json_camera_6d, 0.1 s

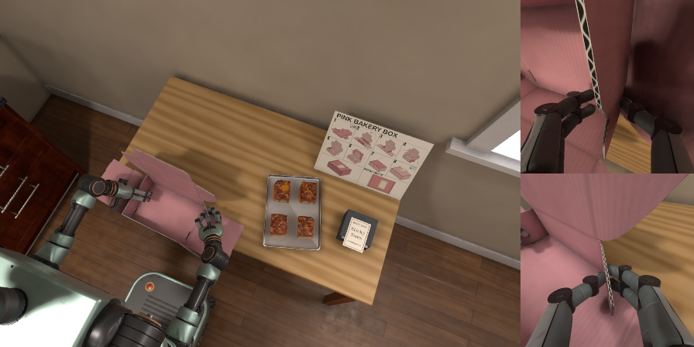R -202 150 1392, -22 -56 80, 97 -24 10, 0, tips 0 -8 144, 12 5 146, -12 7 146. L -461 79 1437, 47 17 87, -81 -30 50, 34, tips 0 26 146, 12 -25 147, -12 -25 146. Base. Camera 2208, 1 -37 -93
{"right": {"position": [-0.202, 0.150, 1.392], "rotation": [-0.132, -0.791, -0.597, 0.965, -0.239, 0.103], "gripper": 0.000, "thumb": [0.000, -0.008, 0.144], "index": [0.012, 0.005, 0.146], "middle": [-0.012, 0.007, 0.146]}, "left": {"position": [-0.461, 0.079, 1.437], "rotation": [-0.342, 0.940, 0.007, -0.813, -0.300, 0.500], "gripper": 0.034, "thumb": [0.000, 0.026, 0.146], "index": [0.012, -0.025, 0.147], "middle": [-0.012, -0.025, 0.146]}, "base": [0.000, 0.000, 0.000]}

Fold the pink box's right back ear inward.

{"right": {"position": [-0.202, 0.151, 1.393], "rotation": [-0.134, -0.792, -0.595, 0.965, -0.242, 0.105], "gripper": 0.000, "thumb": [0.000, 0.010, 0.134], "index": [0.012, -0.010, 0.138], "middle": [-0.012, -0.010, 0.138]}, "left": {"position": [-0.472, 0.073, 1.410], "rotation": [-0.350, 0.937, -0.001, -0.809, -0.302, 0.505], "gripper": 0.034, "thumb": [0.000, 0.027, 0.145], "index": [0.012, -0.026, 0.147], "middle": [-0.012, -0.025, 0.146]}, "base": [0.000, 0.000, 0.000]}
